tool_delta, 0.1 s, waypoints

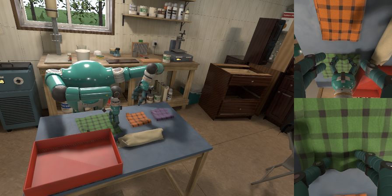R -148 670 887, -2 100 1, -49 -2 87, 48, tips 0 -33 146, 12 31 146, -12 33 147. L -12 519 957, -33 93 -16, 42 0 -91, 67, tips 0 43 145, 12 -42 146, -12 -42 146. Base. Camera 689, 5 46 89, 99 -11 0

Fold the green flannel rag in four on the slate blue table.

R500500491500499500489t500508498i500495499m500494499 L500501500500502500501t500500500i500501500m500501500 B500500500
